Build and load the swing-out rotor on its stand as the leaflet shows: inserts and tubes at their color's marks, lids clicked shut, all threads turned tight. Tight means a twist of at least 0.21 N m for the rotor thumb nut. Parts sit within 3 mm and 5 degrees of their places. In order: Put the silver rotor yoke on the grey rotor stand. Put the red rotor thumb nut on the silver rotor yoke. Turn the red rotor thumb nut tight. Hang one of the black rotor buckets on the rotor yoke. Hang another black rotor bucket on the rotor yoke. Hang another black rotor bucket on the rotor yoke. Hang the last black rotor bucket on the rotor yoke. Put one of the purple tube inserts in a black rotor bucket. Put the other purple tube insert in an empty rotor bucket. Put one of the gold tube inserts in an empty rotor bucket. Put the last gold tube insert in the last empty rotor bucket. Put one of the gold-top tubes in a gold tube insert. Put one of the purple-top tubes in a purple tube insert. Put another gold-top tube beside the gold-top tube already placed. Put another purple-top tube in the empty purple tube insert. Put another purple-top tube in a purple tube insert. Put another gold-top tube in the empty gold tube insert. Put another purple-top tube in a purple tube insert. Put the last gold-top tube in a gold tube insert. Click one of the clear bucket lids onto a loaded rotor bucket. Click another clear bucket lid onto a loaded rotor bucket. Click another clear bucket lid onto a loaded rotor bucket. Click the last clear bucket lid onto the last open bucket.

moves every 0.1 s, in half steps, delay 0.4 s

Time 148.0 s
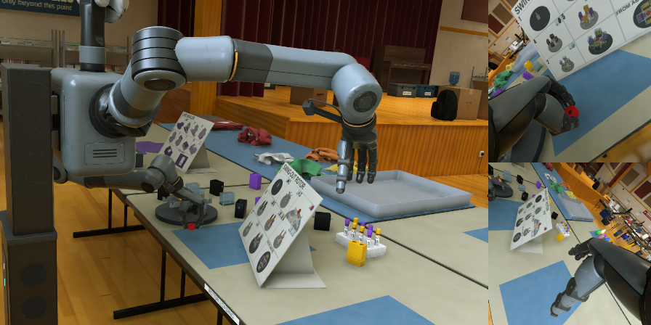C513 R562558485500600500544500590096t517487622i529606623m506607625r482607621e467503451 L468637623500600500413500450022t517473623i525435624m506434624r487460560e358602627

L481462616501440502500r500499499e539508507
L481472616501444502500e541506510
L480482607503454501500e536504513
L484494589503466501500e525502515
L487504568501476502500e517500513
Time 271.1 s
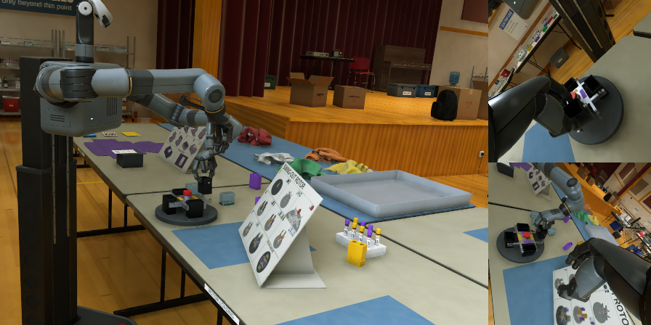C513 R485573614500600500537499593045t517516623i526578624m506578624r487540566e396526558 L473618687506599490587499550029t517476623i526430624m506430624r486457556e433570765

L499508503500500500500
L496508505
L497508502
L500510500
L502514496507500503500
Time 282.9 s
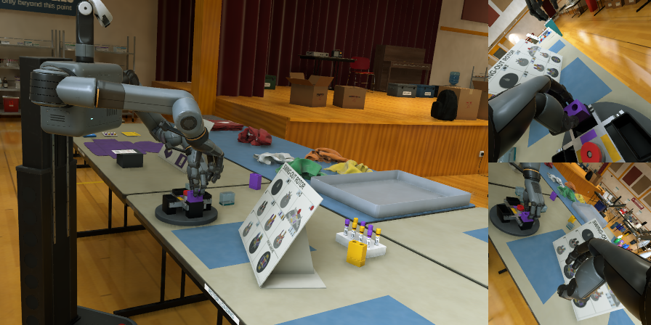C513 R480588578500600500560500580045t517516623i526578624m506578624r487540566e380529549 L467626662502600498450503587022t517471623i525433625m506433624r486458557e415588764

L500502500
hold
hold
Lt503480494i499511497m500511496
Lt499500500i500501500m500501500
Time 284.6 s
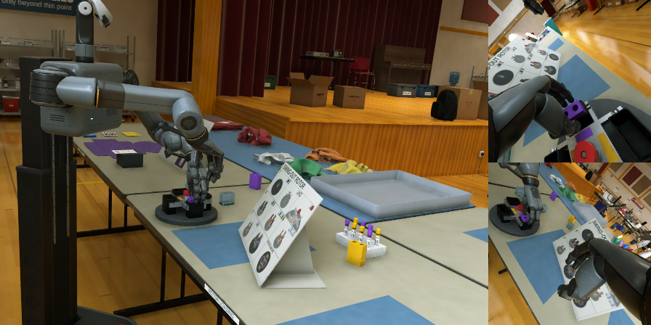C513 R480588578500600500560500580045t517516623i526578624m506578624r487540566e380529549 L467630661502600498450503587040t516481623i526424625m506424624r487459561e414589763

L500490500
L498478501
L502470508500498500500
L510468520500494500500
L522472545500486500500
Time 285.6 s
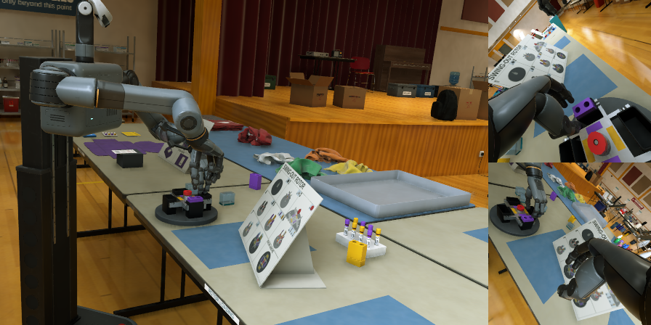C513 R480588578500600500560500580045t517516623i526578624m506578624r487540566e380529549 L472622671502600498441503581039t516481623i526426625m506425625r487460567e412585770

L555502619503442501500
L554504617501442502500
L556504616501440502500
L557504618503438501500
L554504617503438501500e497508495
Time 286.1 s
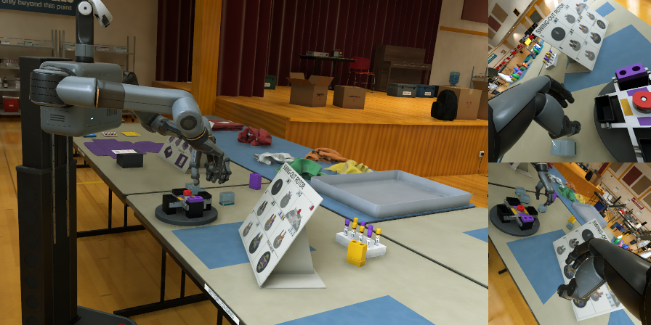C513 R480588578500600500560500580045t517516623i526578624m506578624r487540566e380529549 L486621703502600499411502546039t516481623i526426625m506425625r487460567e401580779

L555506619503436501500e507508491
L556506616503438501500e518510487
L556506616502440499500e526510485
L556506616502442499500e534506482
L557508618501444502500e543502481
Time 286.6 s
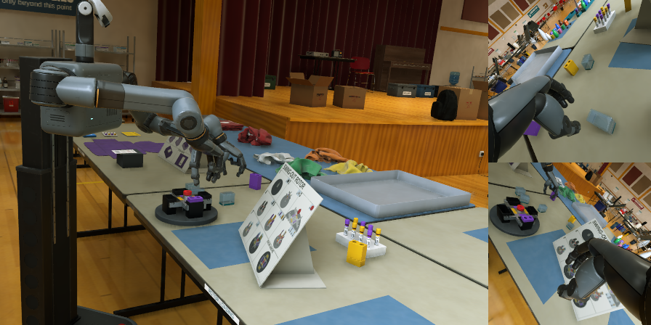C513 R480588578500600500560500580045t517516623i526578624m506578624r487540566e380529549 L500622732501600500400501497039t516481623i526426625m506425625r487460567e397582779

L557510618501450502500e550496482
L554510612500456500500e550492482
L546508600502464499500e548488483
L539508584502474499500e545486485
L529506560502482499500e535488488
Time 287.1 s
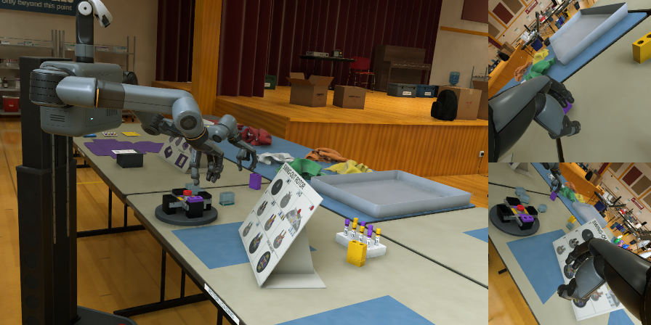C513 R480588578500600500560500580045t517516623i526578624m506578624r487540566e380529549 L516623768500600500419500442039t516481623i526426625m506425625r487460567e408583774

L520504537502490499500
L510504517502496499500
L504500507502498499500
hold
hold
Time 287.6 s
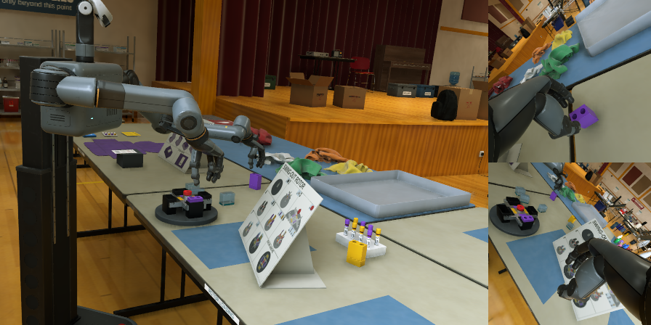C513 R480588578500600500560500580045t517516623i526578624m506578624r487540566e380529549 L526625788500600500434500425039t516481623i526426625m506425625r487460567e418580771

hold
L502516499500502500500
L502530499500504500500
L499542498500504500500
L499546498
L500536500
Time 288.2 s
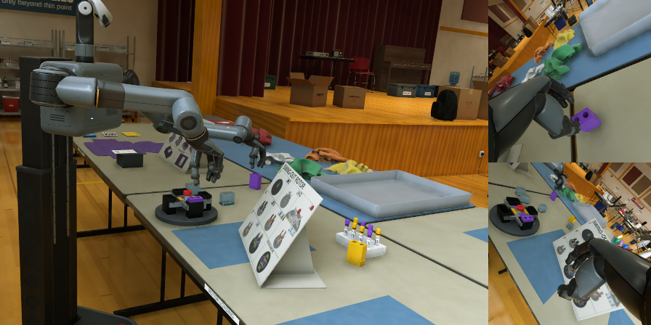C513 R480588578500600500560500580045t517516623i526578624m506578624r487540566e380529549 L526625789500600501435501424039t516481623i526426625m506425625r487460567e419580770

L500522500
hold
hold
hold
hold
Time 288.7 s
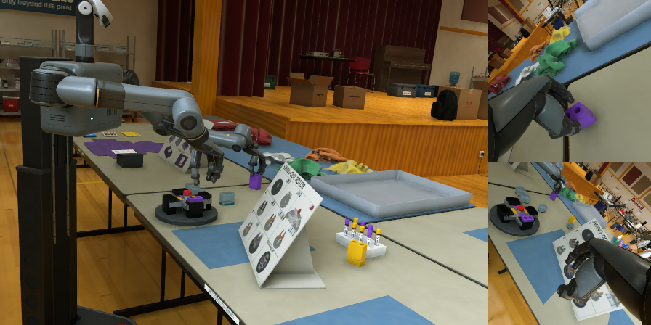C513 R480588578500600500560500580045t517516623i526578624m506578624r487540566e380529549 L526635789500600501433501426039t516481623i526426625m506425625r487460567e419582768

Lt500498500i500503500m500503500
Lt500492500i499509500m500509500
Lt500489500i499512500m500512500
Lt500489500i499506500m500507500
Lt501501500m500501499
Lt502486496i499508497m500507496r500500499
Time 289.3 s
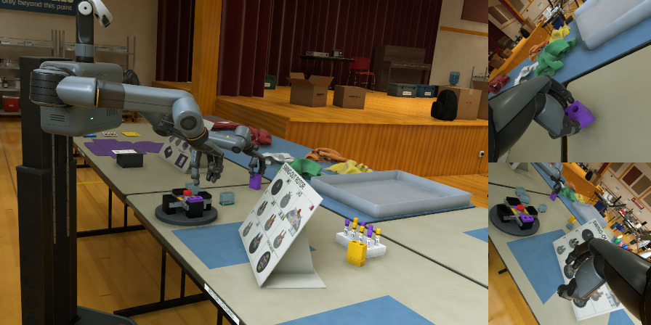C513 R480588578500600500560500580045t517516623i526578624m506578624r487540566e380529549 L526636789500600501433501426036t516480623i526427625m506427625r487460567e419582768

Lt504471489i499516494m500515493r500500497
Lt505460482i498521492m500519491
Lr500500497
L500490500t505461482i498522492m500520491r500500497
L500476500r500500497
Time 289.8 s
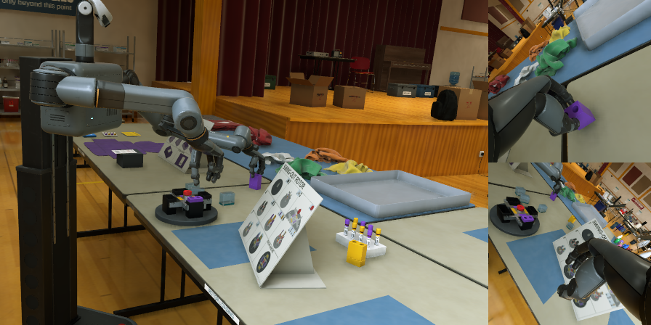C513 R480588578500600500560500580045t517516623i526578624m506578624r487540566e380529549 L526636789500600501433501426024t517475623i525435625m506434624r487460566e419582768

L498458501r500500497
L500444500
L500444500r500499497
L500454500
L500470500
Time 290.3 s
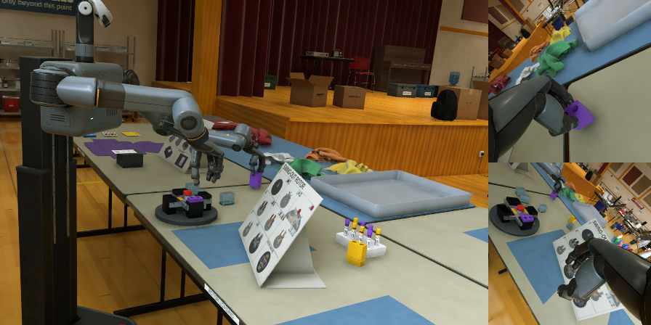C513 R480588578500600500560500580045t517516623i526578624m506578624r487540566e380529549 L526632789500600501433501426022t516473623i525434625m506434624r487460561e418581769

L502484499r500499498
L500492500
hold
hold
hold
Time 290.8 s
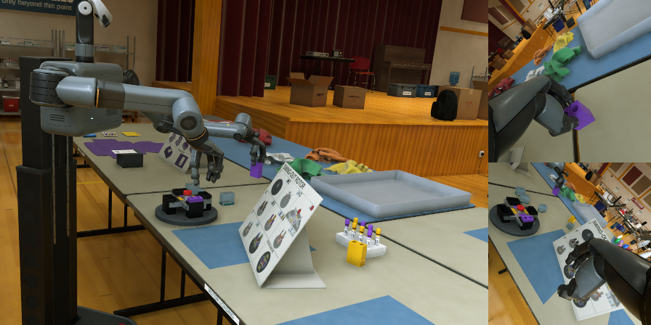C513 R480588578500600500560500580045t517516623i526578624m506578624r487540566e380529549 L526622789500600501433501426022t516473623i525434625m506434624r487459558e418579771

B496500500
B484500500
B468500500
B456500500
B450500500
B451500500
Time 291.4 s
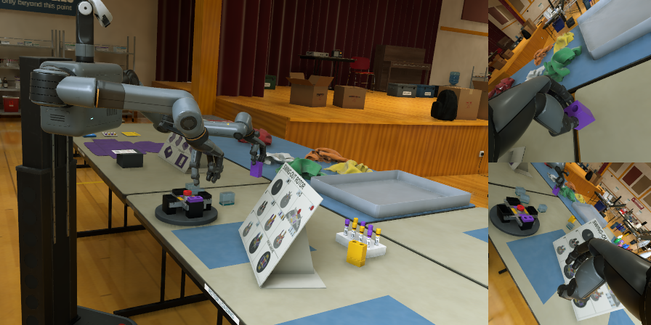C513 R480588578500600500560500580045t517516623i526578624m506578624r487540566e380529549 L526621789500600501433501426022t516473623i525434625m506434624r487458556e418579771

B460500500
B474500500
hold
hold
hold
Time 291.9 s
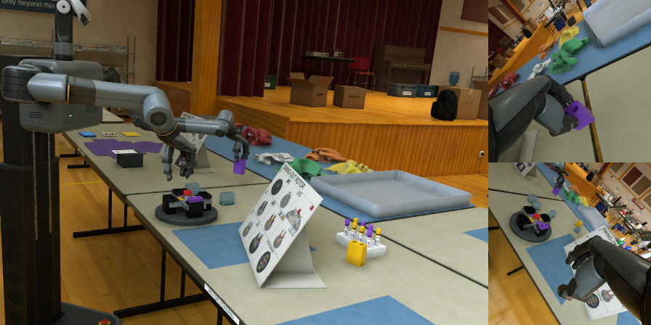C513 R457587585501600500560500580045t517516623i526578624m506578624r487540566e358529556 L503620796501600501433501426022t516473623i525434625m506434624r486458556e396579778

hold
L494496501
hold
hold
hold
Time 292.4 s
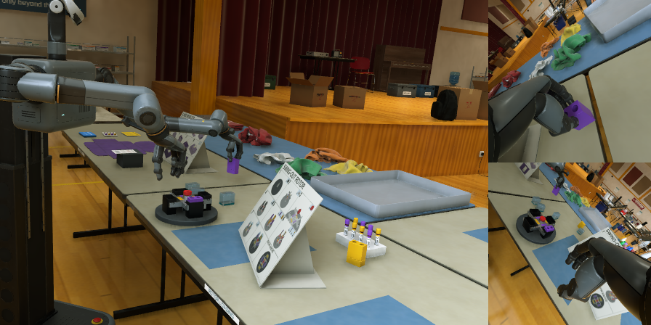C513 R452589587500600500560500580045t517516623i526578624m506578624r487540566e352529558 L499621797500600501433501426022t516473623i525434625m506434624r487458556e390579780

L495498487500504500500
L485490472500508500500
L472484449502518499500
L462482425504528500500
L452482405504540500500
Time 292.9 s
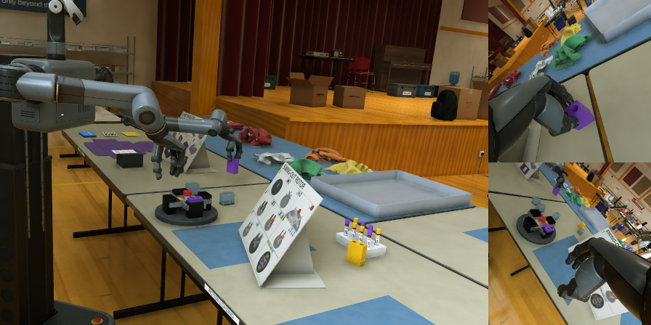C513 R452588587500600500560500580045t517516623i526578624m506578624r487540566e352529558 L498621797500600501433501426022t516473623i525434625m506434624r487458556e390579780

L446480390504552500500e444502527
L444482387506560499500e445494528
L446484390505564497500e453490526
L445486393504566495500e456486524
L445488393502568496500e463482524
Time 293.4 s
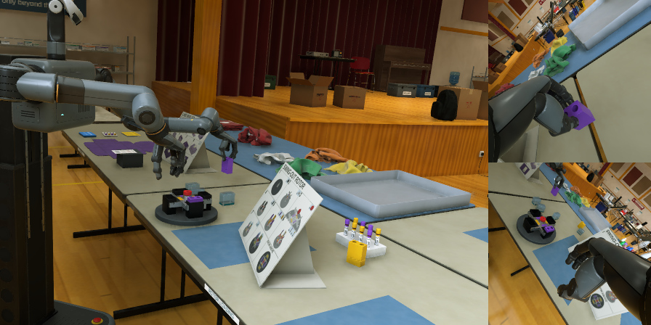C513 R452588587500600500560500580045t517516623i526578624m506578624r487540566e352529558 L490618781501600503419503442022t516473623i525434625m506434624r486458556e380582783

L445488393502568496500e472478524
L446490395503568493500e480476521
L446492395503568493500
L446494395501568495500
L447494392499566494500
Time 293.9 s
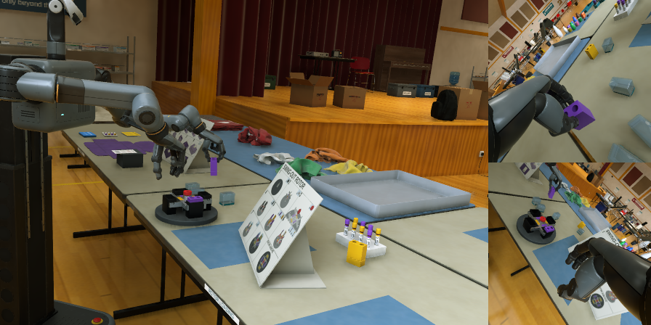C513 R452588587500600500560500580045t517516623i526578624m506578624r487540566e352529558 L474613748509599506400508504022t516473623i525434625m506434624r487458556e366577791

L446496390497562495500
L445498393497556495500
L449500400499548494500
L457500414498538497500
L466502432497528499500
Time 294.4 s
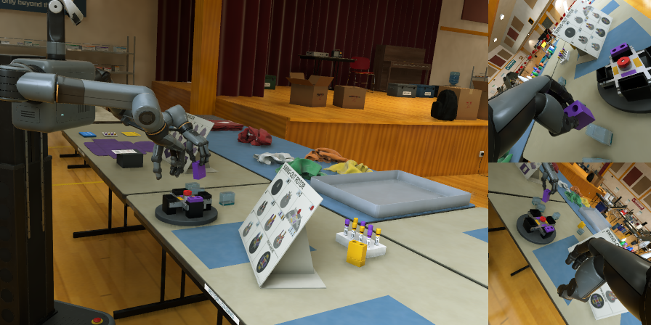C513 R452588587500600500560500580045t517516623i526578624m506578624r487540566e352529558 L459611719517599501422513561022t516473623i525434625m506434624r486458556e367571795

L477504453497518499500
L488502472499508498500
L495500487499504498500
hold
hold
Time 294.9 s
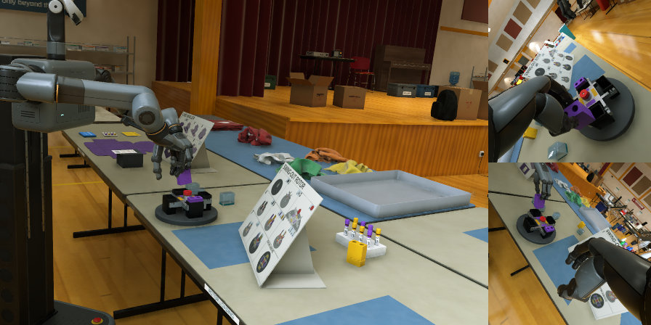C513 R452588587500600500560500580045t517516623i526578624m506578624r487540566e352529558 L448612698519598494448515584022t516473623i525434625m506434624r487458556e374572793

hold
hold
L498506501
L498514501497500499500
L497514499
L497510499499500498500
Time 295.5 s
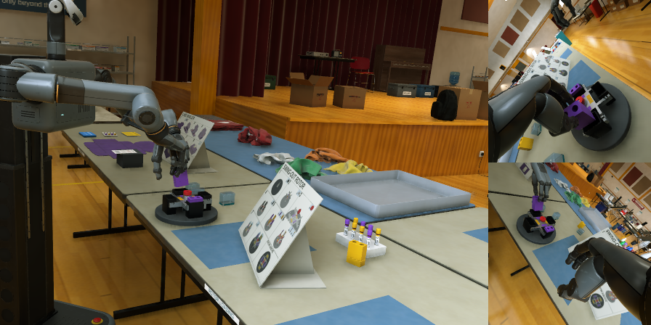C513 R452588587500600500560500580045t517516623i526578624m506578624r487540566e352529558 L447612694520598492452517586022t516473623i525434625m506434624r486458556e375573792

L497506502
L495504503
L494504501
L494504501
L496506500
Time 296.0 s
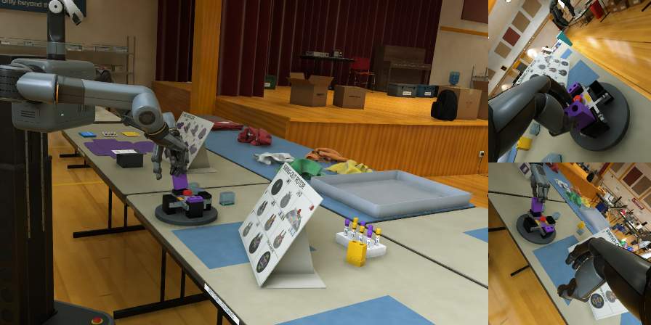C513 R452588587500600500560500580045t517516623i526578624m506578624r487540566e352529558 L446615694520597491452518586022t516473623i525434625m506434624r487458556e373575792

L502508499501500502500
L508512498503500510500
L513514495507500515500i498523491m500520492r500499500
L517518494508500516500
L515520493506500517500
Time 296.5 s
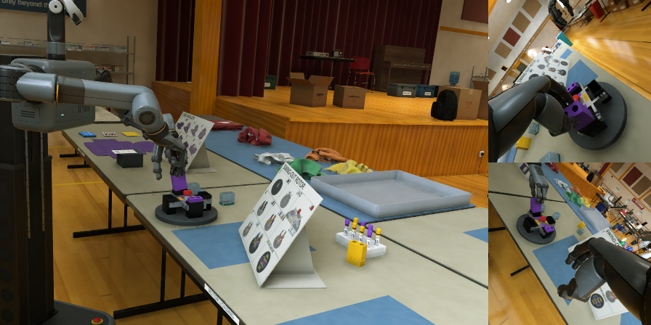C513 R452588587500600500560500580045t517516623i526578624m506578624r487540566e352529558 L445617694521597491452518586022t516473623i525434625m506434624r487458556e372575792

L508512498504500511500
hold
hold
hold
hold
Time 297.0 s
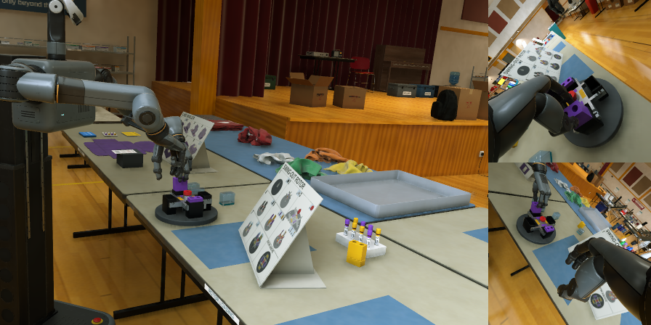C513 R452588587500600500560500580045t517516623i526578624m506578624r487540566e352529558 L449622693507600497450506586022t516473623i525434625m506434625r486457556e381575788

L503504498502500503500
L505508497501502506500
L505518497501502506500
L503526498502500503500
L502528499501500502500
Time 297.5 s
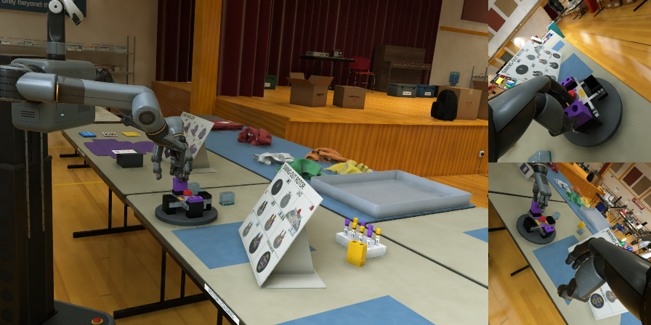C513 R452588587500600500560500580045t517516623i526578624m506578624r487540566e352529558 L449622693506600497450506586022t516473623i525434625m506434625r486457556e381575788

L500526500
L500520500
L500512500
L500504500
hold
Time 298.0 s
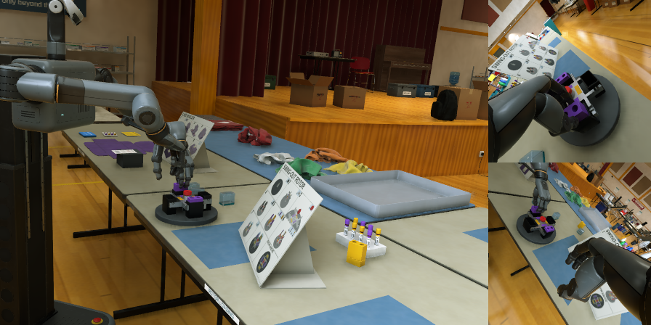C513 R452588587500600500560500580045t517516623i526578624m506578624r487540566e352529558 L449628693502600499450502587022t516473623i525434625m506434625r486457556e383576786

hold
L500502500t503479494i499512497m500511496
Lt500501500i500501500m500501500
Li500499500m500499500
Lt500501500i500498500m500498500
Li500497500m500497500
Lt500501499m500496500
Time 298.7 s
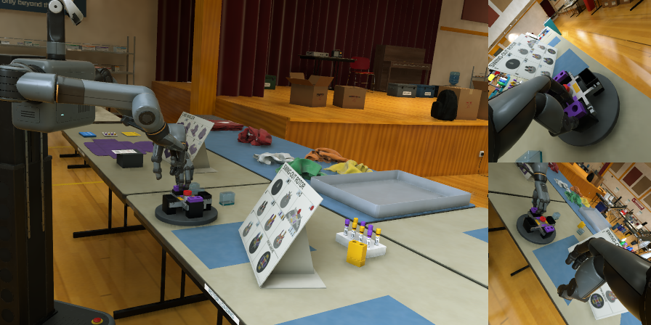C513 R452588587500600500560500580045t517516623i526578624m506578624r487540566e352529558 L449630693503600498450503587022t516473623i525434625m506434625r486457556e383577785

Lt500506500i501493500m500491500r500502504
Lm500494500r500503506
Lt501504501r500502507
Lr500501506
Lr500500504
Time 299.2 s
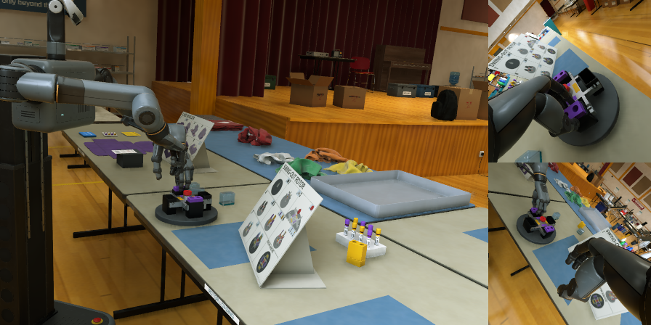C513 R452588587500600500560500580045t517516623i526578624m506578624r487540566e352529558 L449630693502600498450502587028t516476623i526431625m506431625r486457556e383578785

hold
L500498500r500500501
Lr500500501
L498492501
L498480501
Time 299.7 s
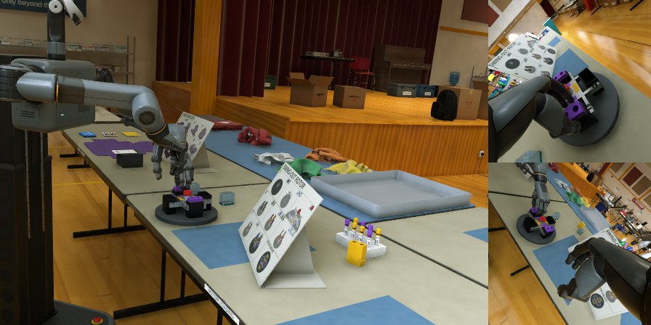C513 R452588587500600500560500580045t517516623i526578624m506578624r487540566e352529558 L449630693502600498450503587040t517482624i526425625m506425625r487460566e383578785

L501462502
L507438503
L515414505501500502500
L521396508
L528386511501500502500
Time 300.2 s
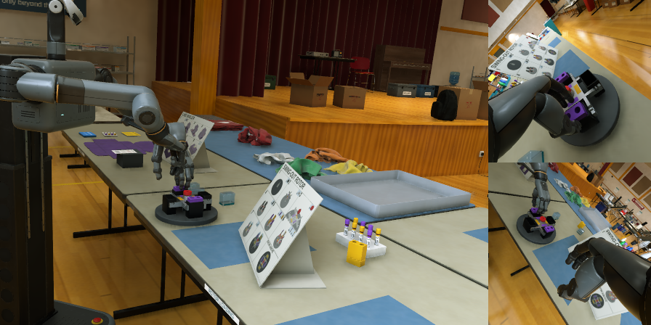C513 R452588587500600500560500580045t517516623i526578624m506578624r487540566e352529558 L449627693502600498450503587040t517482624i526425625m506425625r487460567e383577786

L532380514501500502500
L533386515502500503500
L533396515
L530412515
L526430512
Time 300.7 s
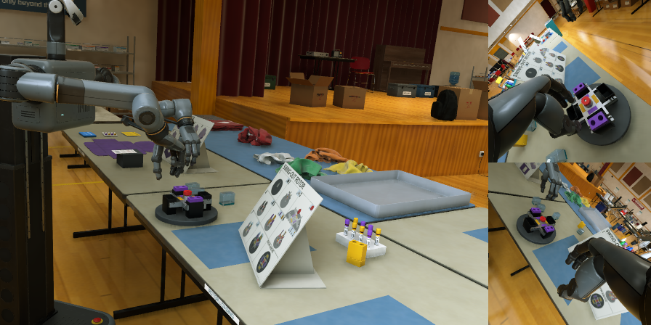C513 R452588587500600500560500580045t517516623i526578624m506578624r487540566e352529558 L455601695502600499450502587040t517482624i526425625m506425625r487460567e390567789

L522454510503500501500
L519474508
L510488505
hold
hold
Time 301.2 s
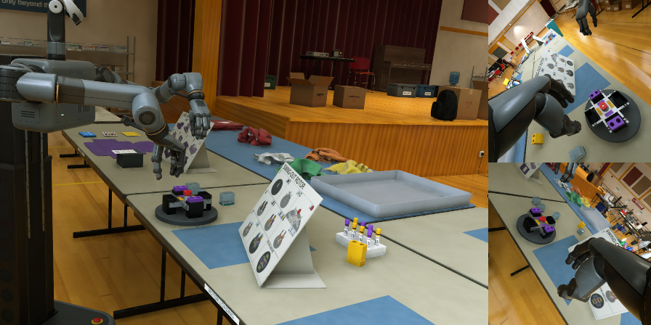C513 R452588587500600500560500580045t517516623i526578624m506578624r487540566e352529558 L463575699500600500450500587040t517482624i526425625m506425625r487460567e399555787

hold
B500500498
B500500493
B500500485
B500500476
R498500497 L500500496 B500500469
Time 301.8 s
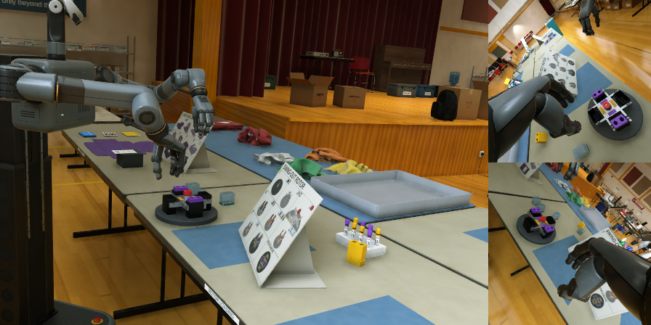C513 R452588587500600500560500580045t517516623i526578624m506578624r487540566e352529558 L465574700500600501450499586040t517482624i526425625m506425625r487460567e400555787

B500500462
B500500456
B500500450
R497500499 B500500444
L499498498 B500500438
